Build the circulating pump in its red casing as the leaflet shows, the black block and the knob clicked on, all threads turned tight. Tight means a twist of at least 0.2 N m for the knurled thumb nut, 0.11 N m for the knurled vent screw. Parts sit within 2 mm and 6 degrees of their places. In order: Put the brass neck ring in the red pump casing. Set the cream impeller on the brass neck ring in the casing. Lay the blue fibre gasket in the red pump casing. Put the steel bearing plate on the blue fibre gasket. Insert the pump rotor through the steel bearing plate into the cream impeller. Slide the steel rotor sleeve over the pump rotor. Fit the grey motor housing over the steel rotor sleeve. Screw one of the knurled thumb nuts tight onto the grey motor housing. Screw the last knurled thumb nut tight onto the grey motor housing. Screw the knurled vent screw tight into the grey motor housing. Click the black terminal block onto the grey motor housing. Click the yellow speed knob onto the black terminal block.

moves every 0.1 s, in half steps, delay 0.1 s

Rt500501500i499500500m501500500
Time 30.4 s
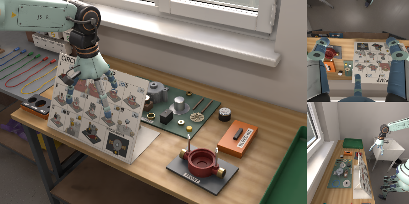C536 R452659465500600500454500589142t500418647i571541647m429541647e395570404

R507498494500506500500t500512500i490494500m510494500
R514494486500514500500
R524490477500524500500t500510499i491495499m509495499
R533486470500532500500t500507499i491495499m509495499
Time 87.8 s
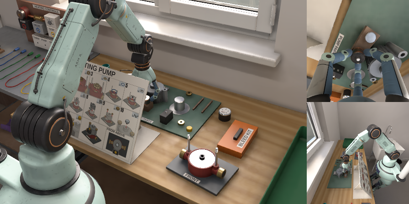C536 R480725554500600500554500584031t500476646i521512646m480512646e453598499

R500488500i486491493
R500472500m513493494
R500448500
R501426496
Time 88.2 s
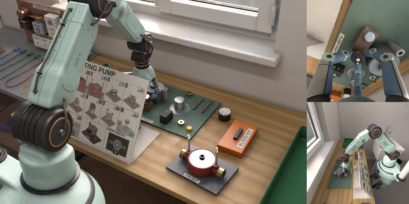C536 R480723554500600500554500584030t500477646i520512646m480511646e453596498

R505414493t500513494i484489492m515492492
R519426484t500515493i482488491m517491491
R538452468499502502500t500516493i480487490m519490490
R561476446499504502500i480487489
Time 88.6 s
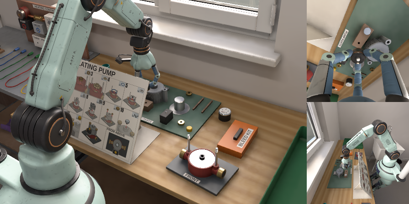C536 R481707553500600501554499584030t500477646i520512646m480511646e450588491

R581494428500504500500
R590500421498504499500
R593500420498504499500
R592502417501506498500
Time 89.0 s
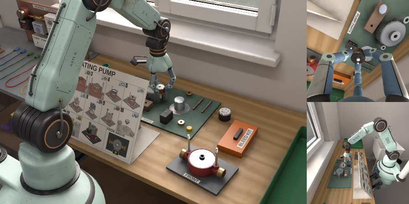C536 R498703537499600500556500583030t500477646i520512646m481511646e456585483

R593502414501506498500
R589502408498504499500
R582502405498504499500
R571502399498506499500
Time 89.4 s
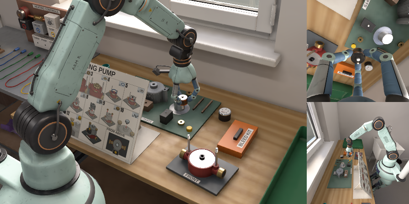C536 R518704518499600501559500581030t500477646i520512646m481511646e464586476

R559500390498506499500
R539500382499504497500
R514502381499504497500
R494502382498504499500
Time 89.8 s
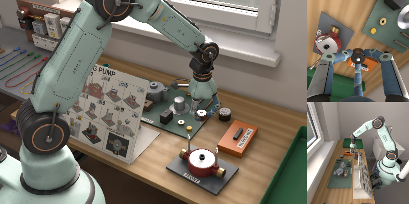C536 R532704494500600500562500578030t500477646i520512646m481511646e470585467

R483502388498504499500
R482506412500504500500
R486516441
R493518467
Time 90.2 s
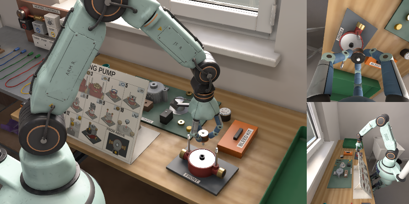C536 R529705471500600501565499576030t500477646i520512646m481511646e468580457

hold
hold
R500498500498500499500
hold
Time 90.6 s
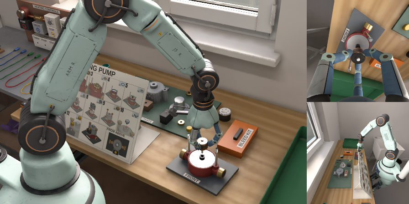C536 R529708466500600501565500576030t500477646i520512646m481511646e469580456

hold
hold
hold
R502512501
R502526501
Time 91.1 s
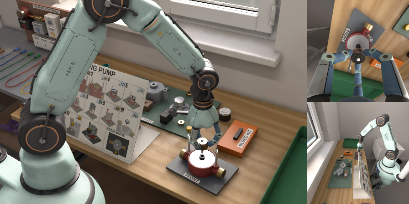C536 R529708466500600500565500576030t500477646i520512646m481511646e469580456

R502534501
R500534500
R500530500
R500528500
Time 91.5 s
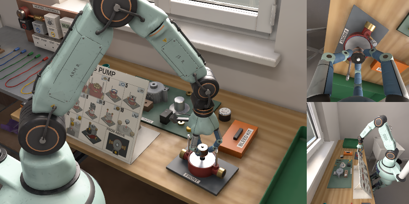C536 R529715466500600500565500576030t500477646i520512646m481511646e474584457

R500516500
hold
R500502500
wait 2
Rt500508497i490493496m509495496
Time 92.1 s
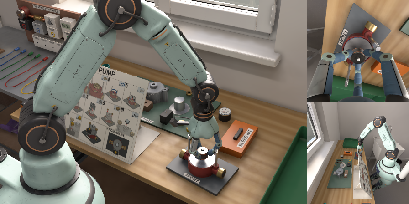C536 R529718466500600500565500576030t500477646i520512646m481511646e476586458

R500500500t500501500i499500500m501500500
R500498500t500498500i502501500m498501500
R500492500t500496500i503502500m497502500
R500466500t500490500i508504500m492505500
R499440502t500490500i508504500m492505500
R503434514t500494500i506503500m494503500
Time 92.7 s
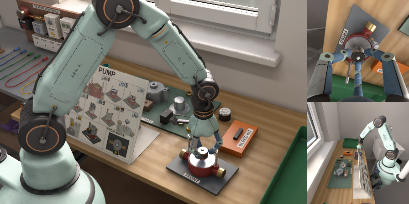C536 R529715466500600500565500576039t500472647i524514647m477514646e474584457

R509446531i502501500
R518472560
R523500586
R518516610
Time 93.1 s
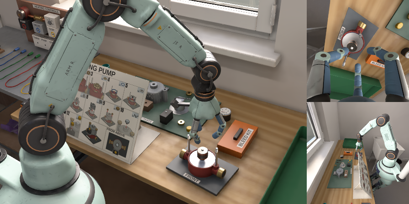C536 R531703474500600500565500576052t500466647i529517647m471517646e468581458

R505520620
R489522624
R475522626
R466522622
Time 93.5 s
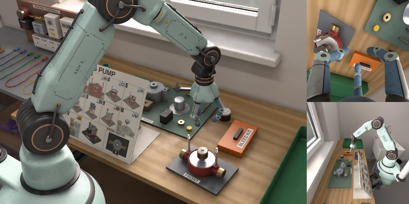C536 R532708499500600499565501576052t500466647i529517647m471517646e472588470

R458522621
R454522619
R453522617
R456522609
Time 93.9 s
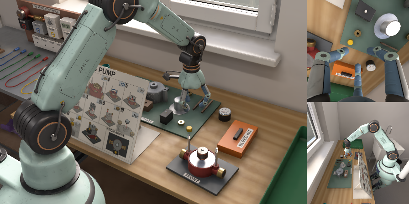C536 R523712526500600499565501576052t500466647i529517647m471517646e470594483

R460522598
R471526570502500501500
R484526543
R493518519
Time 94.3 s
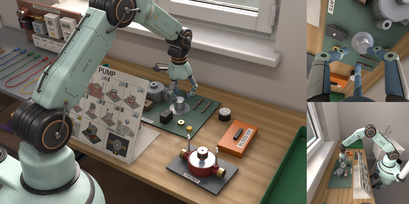C536 R515717546500600499565501576052t500466647i529517647m471517646e468602494

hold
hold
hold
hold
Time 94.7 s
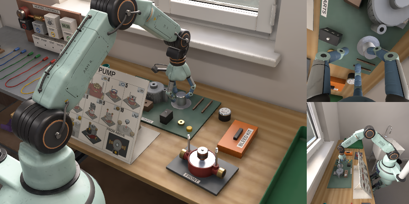C536 R513720549500600500565500576052t500466647i529517647m471517646e468604496

R500500500
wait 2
R500472504
R504452512
R509470527
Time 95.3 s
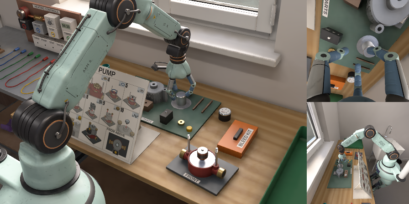C536 R514716550500600500565500576052t500466647i529517647m471517646e468603495

R512506541
R512530541
R506538528
R504526512
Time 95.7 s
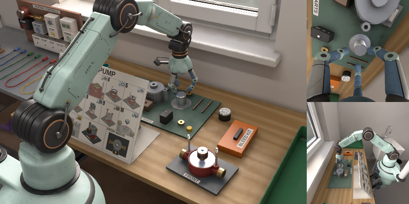C536 R515717557500600500565500576052t500466647i529517647m471517646e469608498

R501508503
hold
hold
hold
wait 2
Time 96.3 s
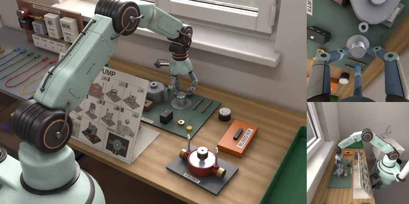C536 R516720559500600500565500576052t500466647i529517647m471517646e469611500

R500514500
R500530500
R499536502
R499532502
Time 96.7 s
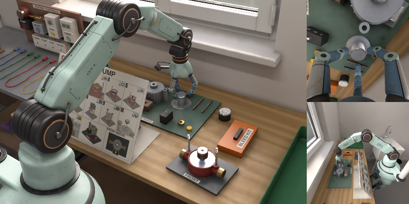C536 R516724559500600500565500576052t500466647i529517647m471517646e470613501

R500518500
hold
hold
hold
Rt500505500i496497500m503498500
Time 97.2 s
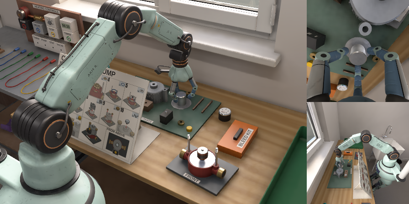C536 R516728559500600500565500576052t500466647i529517647m471517646e471615502

hold
Rt500505500i496497500m503498501
Rt500505500i495498500m503498501
Rt500505500i495498500m504498500
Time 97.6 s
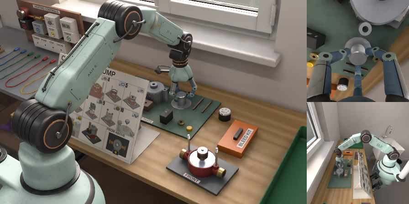C536 R516727559500600500565500576044t500471647i526514647m474515646e471615502

Rt500500499i499500500m505497500
Rt500501499i498498499m502499499
Rt500508497i490494496m509495496
Rt500513496i484490493m515492493
hold
R500482500
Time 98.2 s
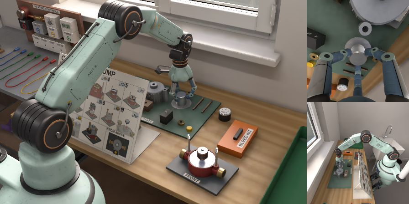C536 R516728559500600500565500576038t500474646i524514647m476513646e471615502

R500454500m514492494
R499432491
R503422475
R507432447t500513495i483490492m516491493
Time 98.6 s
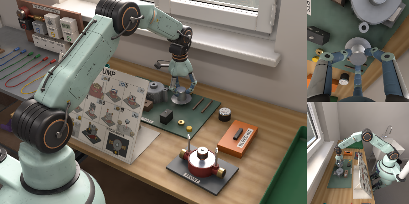C536 R516719558500600500565500576037t500474646i523514647m477513646e469610499

R511452414t500515494i481488490m518490491
R514464392t500516493i479487489m520489490
R514466381
R514468379
